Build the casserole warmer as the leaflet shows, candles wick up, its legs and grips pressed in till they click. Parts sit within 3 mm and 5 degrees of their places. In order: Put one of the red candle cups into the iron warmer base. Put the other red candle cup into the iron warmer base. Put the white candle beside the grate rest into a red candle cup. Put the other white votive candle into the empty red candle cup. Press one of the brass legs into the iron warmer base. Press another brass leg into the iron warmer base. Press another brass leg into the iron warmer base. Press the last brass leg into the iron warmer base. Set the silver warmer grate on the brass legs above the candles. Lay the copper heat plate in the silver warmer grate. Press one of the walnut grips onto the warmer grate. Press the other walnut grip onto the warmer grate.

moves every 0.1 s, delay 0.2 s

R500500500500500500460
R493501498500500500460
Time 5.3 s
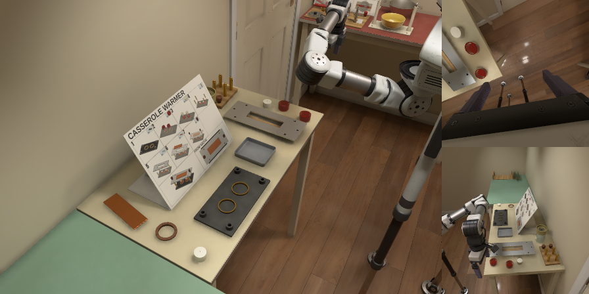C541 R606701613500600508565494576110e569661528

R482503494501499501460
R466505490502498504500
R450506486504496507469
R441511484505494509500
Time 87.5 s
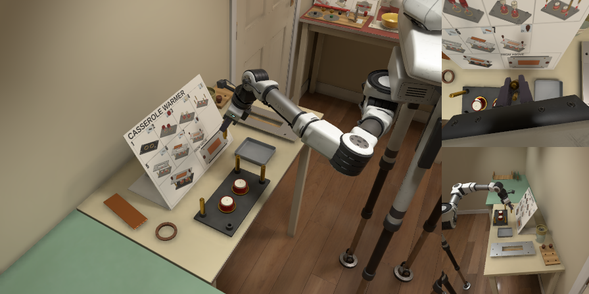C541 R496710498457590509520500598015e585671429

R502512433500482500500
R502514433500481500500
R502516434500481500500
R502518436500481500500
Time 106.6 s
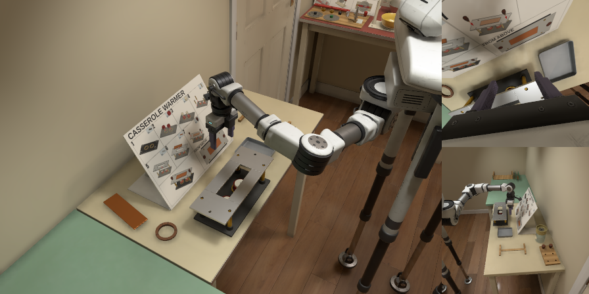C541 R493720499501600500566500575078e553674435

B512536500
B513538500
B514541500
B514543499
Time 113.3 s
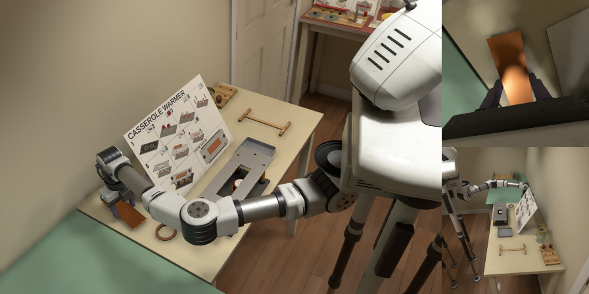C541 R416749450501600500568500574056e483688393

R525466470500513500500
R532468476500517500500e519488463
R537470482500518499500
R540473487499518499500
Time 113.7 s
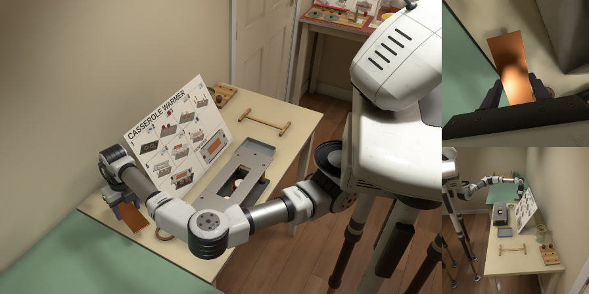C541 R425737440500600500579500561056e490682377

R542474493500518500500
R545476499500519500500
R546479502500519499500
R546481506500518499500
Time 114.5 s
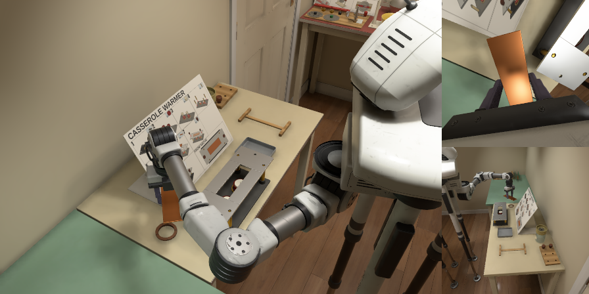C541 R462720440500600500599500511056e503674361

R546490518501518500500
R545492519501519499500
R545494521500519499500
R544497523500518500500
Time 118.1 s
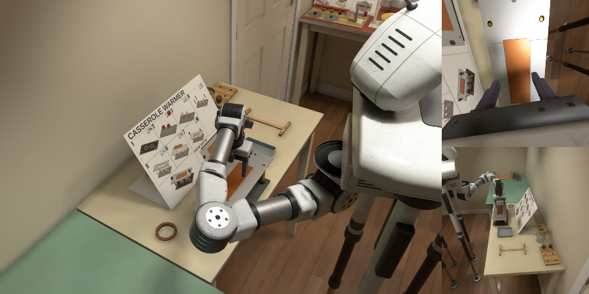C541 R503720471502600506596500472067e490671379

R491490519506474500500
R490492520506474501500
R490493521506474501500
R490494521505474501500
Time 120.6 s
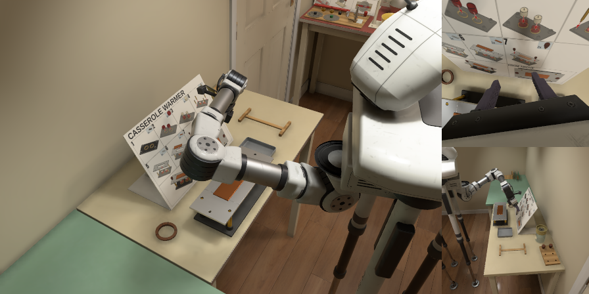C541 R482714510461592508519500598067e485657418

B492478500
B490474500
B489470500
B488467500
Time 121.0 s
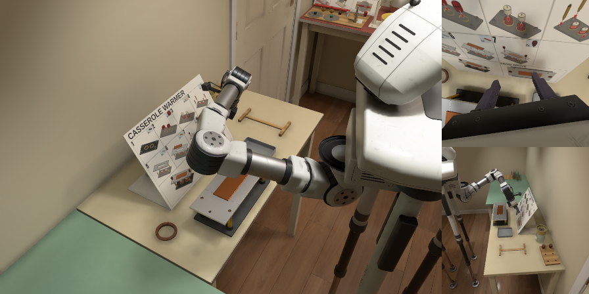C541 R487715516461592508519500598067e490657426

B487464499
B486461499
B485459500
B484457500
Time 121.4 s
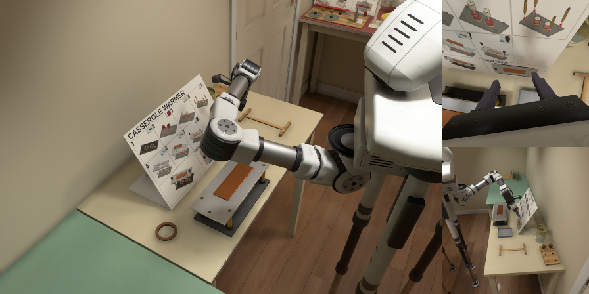C541 R497714531461592508519500598067e499657439

B484456500
B484456500
B485457500
B485458499
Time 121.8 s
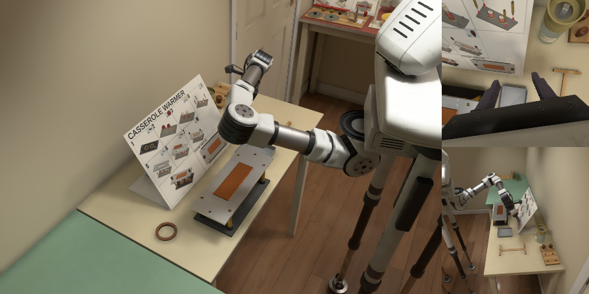C541 R509714548461592508519500598067e511657456

B485459499
B485461500
B486463500
B488466500
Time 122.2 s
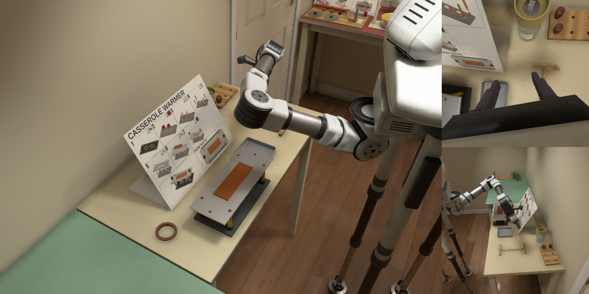C541 R519714562461592508519500598067e521657471

B489470500
B491474500
B492478500
B494482500
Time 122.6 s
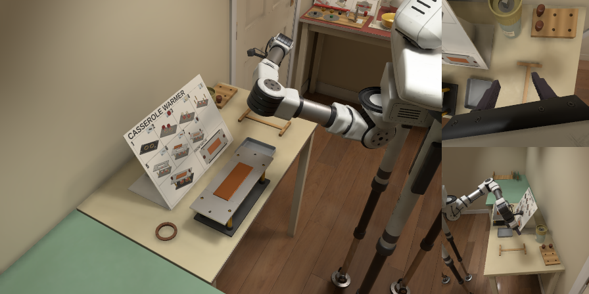C541 R527715574461592508519500598067e529657483

B495487500
B497493499
hold
hold
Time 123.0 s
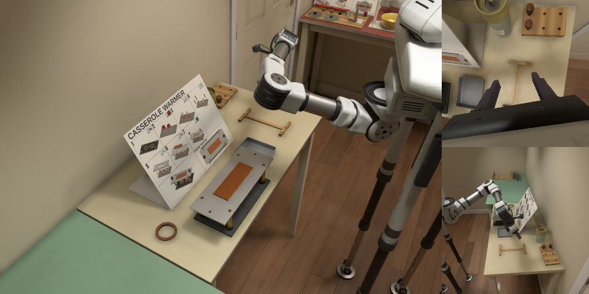C541 R531715580461592508519500598067e533657488

hold
hold
R499500501500500500477
R491501506
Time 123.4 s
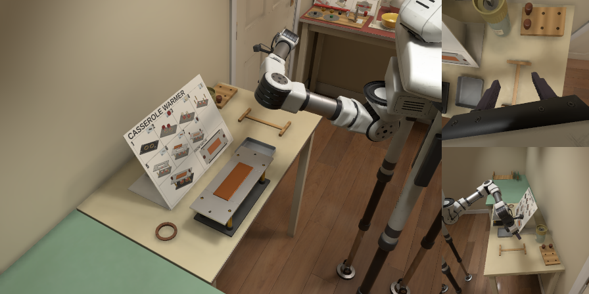C541 R531714580461592508519500598067e533657488

R482502512
R470501521
R460501527
R453502531
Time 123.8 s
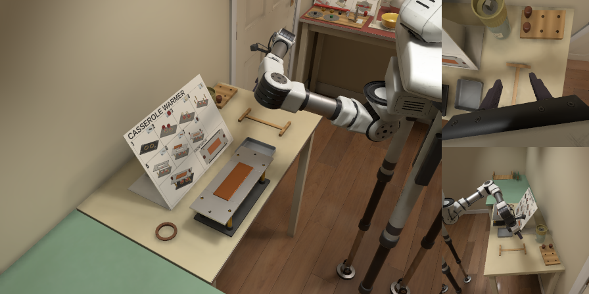C541 R524715585461592507519500598044e532658492

R450504532
R451510533501499501500
R454518531
R461531526
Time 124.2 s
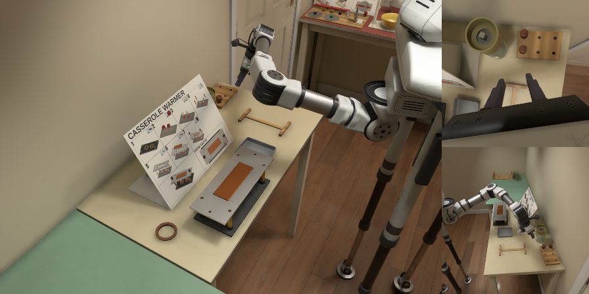C541 R506717597462592507519500598044e532663504

R470539519
R482538511
R492531505
R497519502
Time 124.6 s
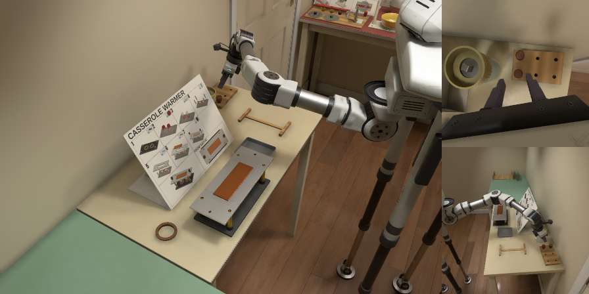C541 R491731606461592507518500598044e532673514

R499508501500500501500
R500502500
hold
hold
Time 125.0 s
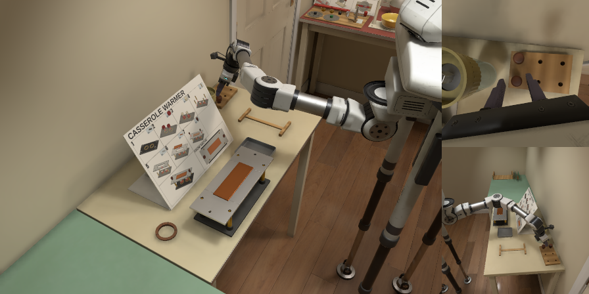C541 R490738607460592507518501598044e531676515

hold
hold
hold
R500501499
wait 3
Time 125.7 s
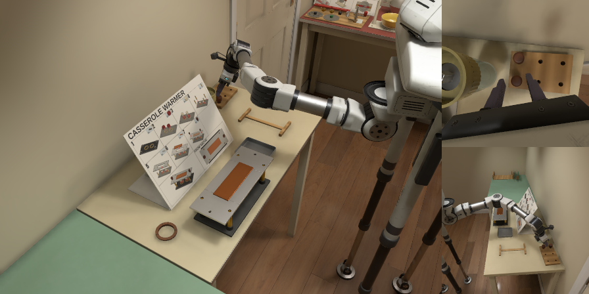C541 R490738607460592507518500598044e531676515

R500508500
R499516500
R499520500
R500518500
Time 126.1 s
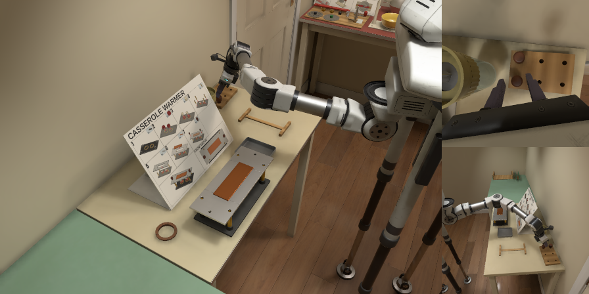C541 R490741607460592507518500598044e531677515

R500515500
R500511500
hold
hold
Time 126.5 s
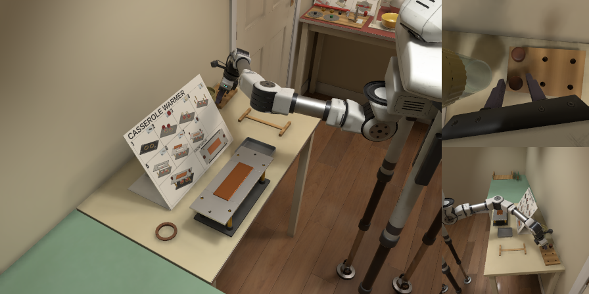C541 R490748607460592507518500598044e531681515

R500500500
hold
R500500500500500499460
R500500500500500499460
R500500500500500500460
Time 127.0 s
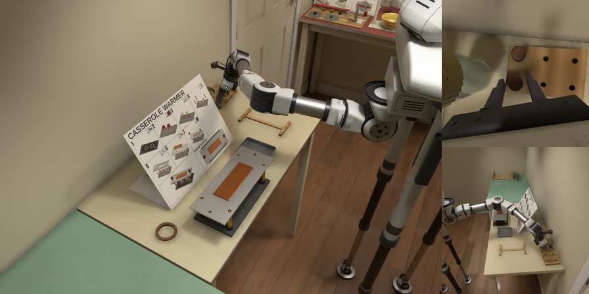C541 R490748607461592507518500598044e531681515

R500500500500500500462
hold
hold
R500499500
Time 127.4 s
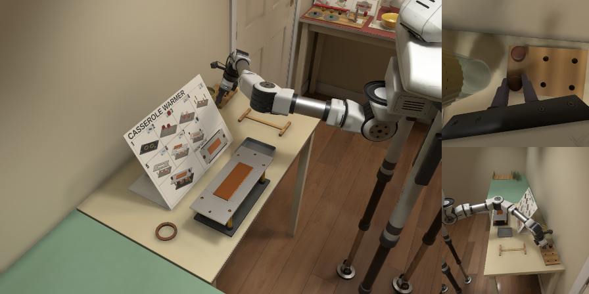C541 R490748607461592507518500598026e531681515

R500490500500500501500
R502481496
R511477479500499501500
R519477461500498500500
R521478448499496499500
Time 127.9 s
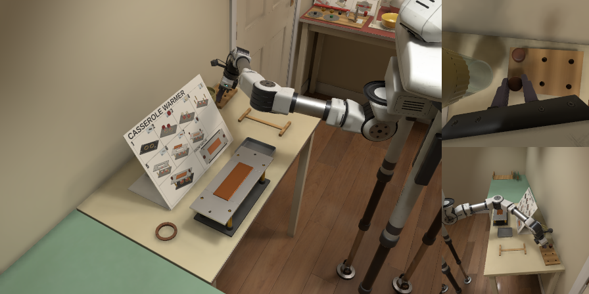C541 R491743605460591507518500598026e530677511

R520480443499495499500
R519483440499495499500
R519484439499495499500
R518485438499495499500
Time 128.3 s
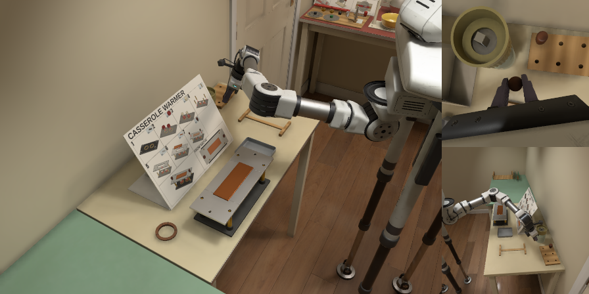C541 R499733584459591505513500599026e530668488

R517486438500494499500
R516487438500494500500
R516488438499495500500
R516489437499495499500e527494443
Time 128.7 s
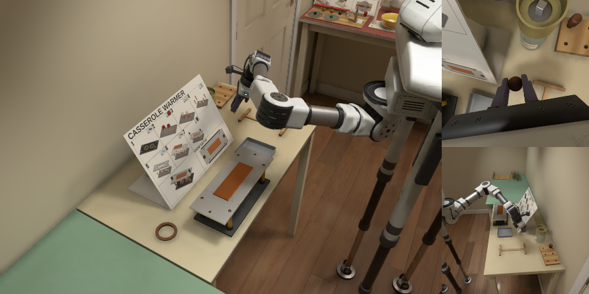C541 R507727558459591502505500600026e536662464

R516490437499494499500
R516491437500494499500
R515492437500495500500
R515495438500495499500
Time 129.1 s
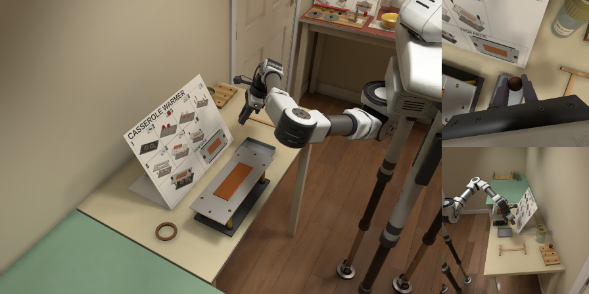C541 R514722531459591499497500600026e550659439

R514498440500496499500
R512502450499497500500
R509506463
R504507480
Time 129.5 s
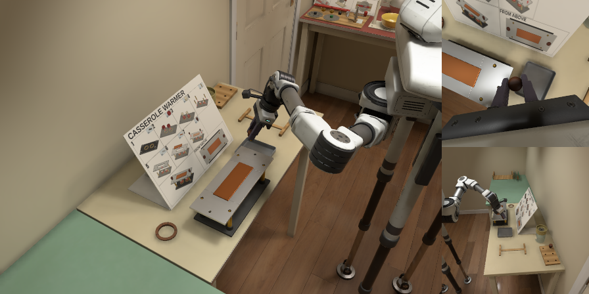C541 R522720503459591497491500600026e571662419

R501505493
R500502499
hold
hold
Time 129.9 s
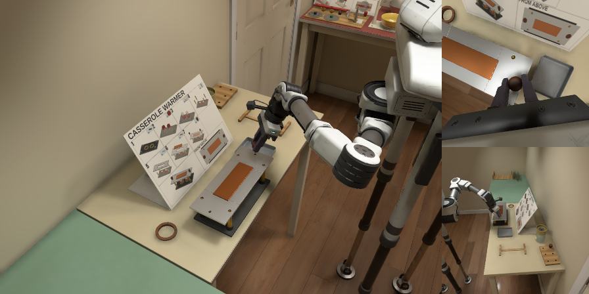C541 R523722498459591496490500600026e576663416

R499503500501500500500
R499507501502500500500
R499508500
R500507500
R500504500
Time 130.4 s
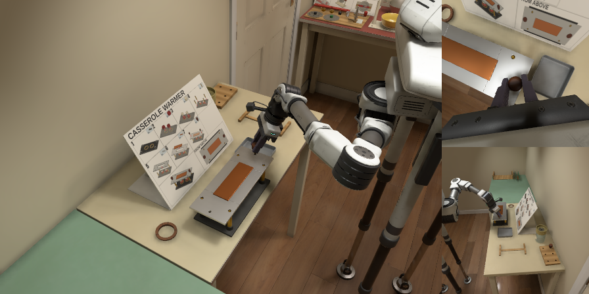C541 R522724498459591497490499600026e576665415

hold
hold
R500500500
hold
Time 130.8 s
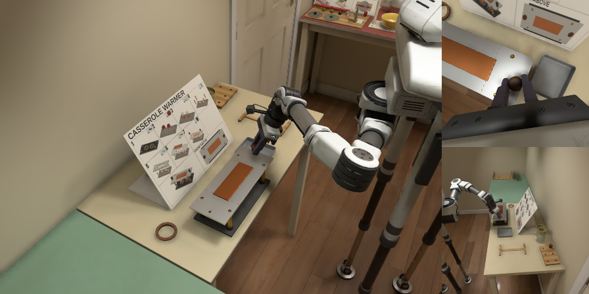C541 R522725498459591497490499600026e576666415

R500503500
R500507500
R500508500
R500507500
R500509500
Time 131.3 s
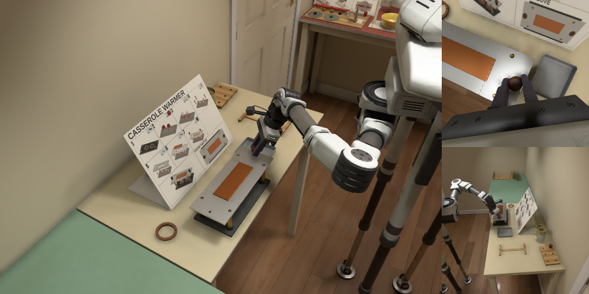C541 R522727498459591497490499600026e575666415

R500511500
hold
R500509500
R500504500
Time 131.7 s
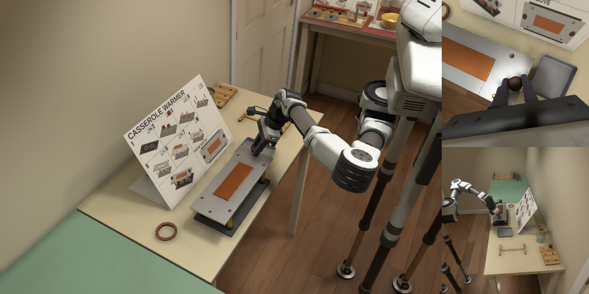C541 R522727498458591497490499600026e575667415

R500500500
R500499500
hold
hold
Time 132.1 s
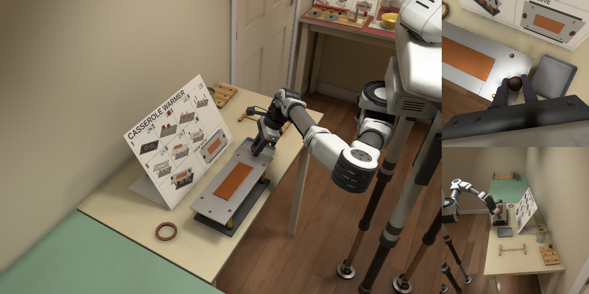C541 R522727498459591497490499600026e575667415

R500499500500500500518
hold
hold
hold
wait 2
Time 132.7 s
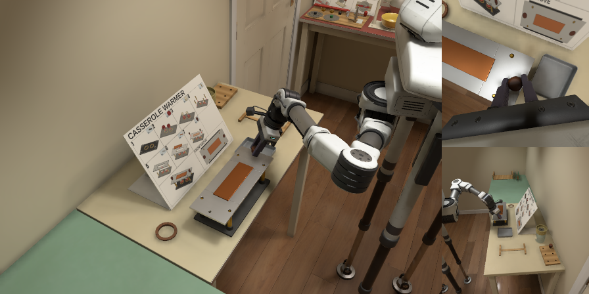C541 R522727498459591497490499600040e575666415

R500494500
R501484500
R496474510
R489467529500501501500
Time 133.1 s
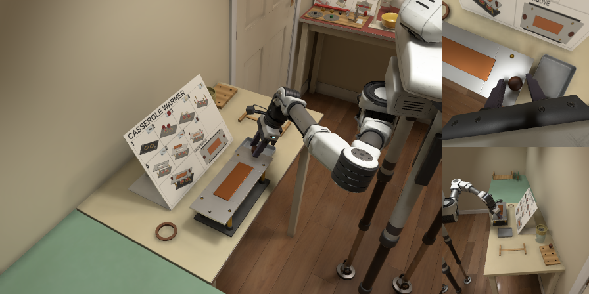C541 R522724498459591497490499600044e576665415

R483467546500502502500
R480471555500503502500e452488544
R478476557500504502500e450500547
R478480558500504502500e455499551
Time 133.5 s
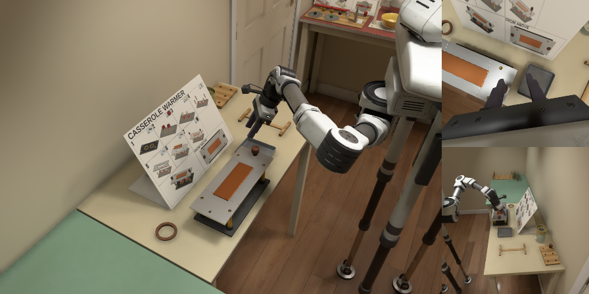C541 R516710515457590498493499600044e561657428

R478483559500503503500
R478486560500504504500
R477488560500504503500e468507556
R476492560500504503500e471513557
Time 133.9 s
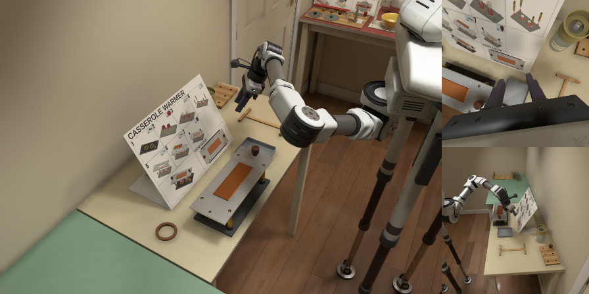C541 R506703540454589500499499600044e544655451

R476496561500504503500e479506557
R477498561500504503500
R477501561501504503500
R476506560501504504500
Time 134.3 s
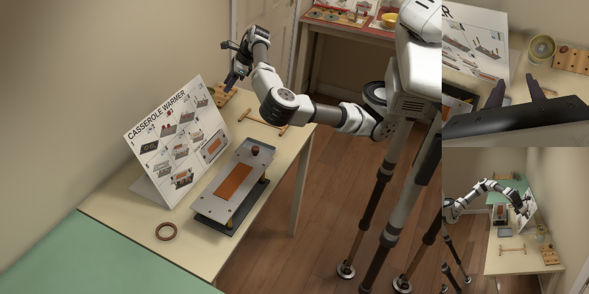C541 R495701570452588502505500600044e534658476

R476512559501504504500
R477518558501504503500
R478525555501504503500
R479534550501504503500
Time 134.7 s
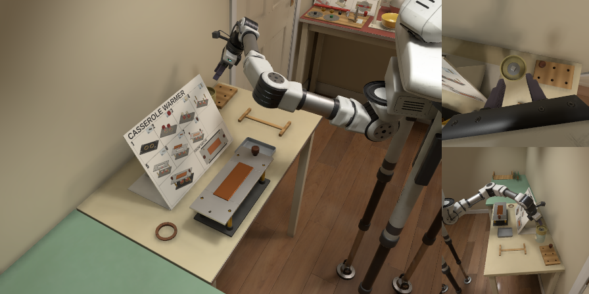C541 R485707595449586505510500599044e532662500

R482544542500504503500
R485552533500503503500
R490552522501503503500
R494545511
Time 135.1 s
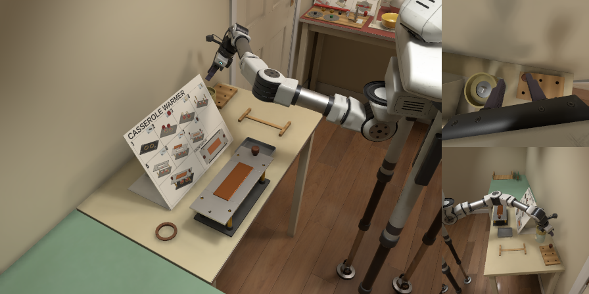C541 R478726612446584507515501599044e533673519

R497531503
R498516500
R499506499
hold
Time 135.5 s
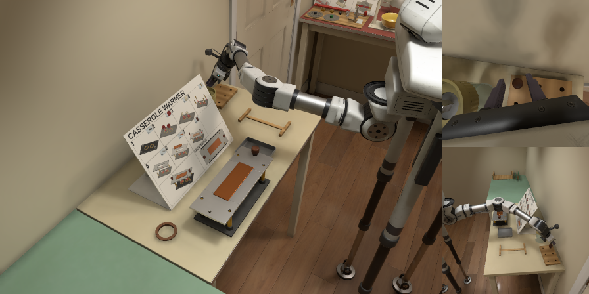C541 R477737613446583508516500599044e533680522

hold
hold
R500508500
R500516500
R500521500
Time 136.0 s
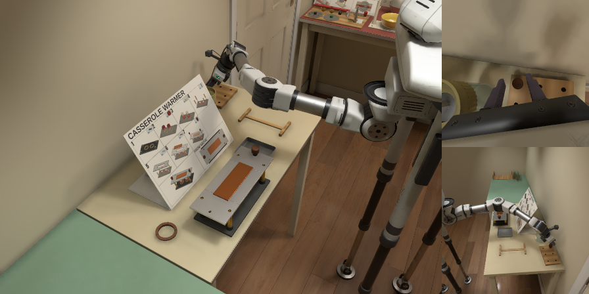C541 R477737613445583509516500599044e533681521

R500520500
R500516500
R500512500
hold
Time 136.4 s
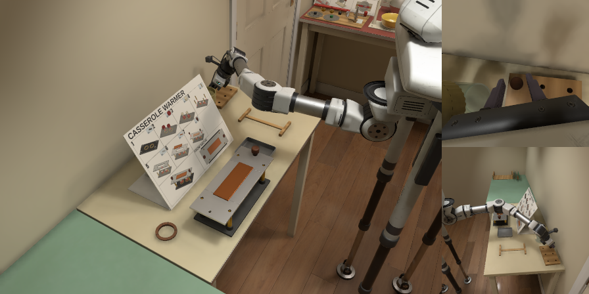C541 R477747613446583508516500599044e533685522

hold
hold
R500500500
R500500500500500500460
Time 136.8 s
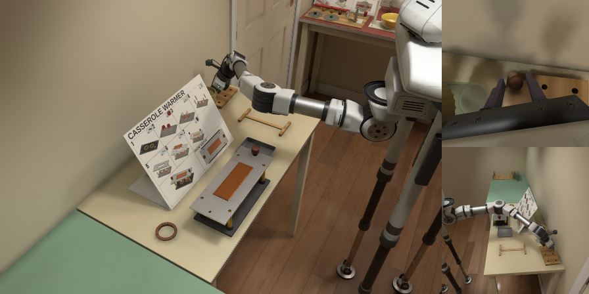C541 R477748613445583509516500599044e533686522

R500500500500500500460
R500500500500500500460
hold
R500500500500500500471
hold
R500498500
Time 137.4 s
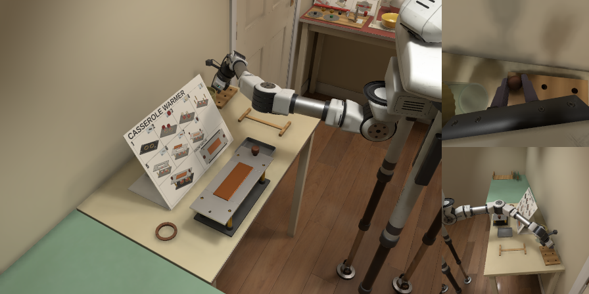C541 R477748613445583509516500599026e533686522

R500489500
R501476499
R505459492500499500500
R510448484500498500500
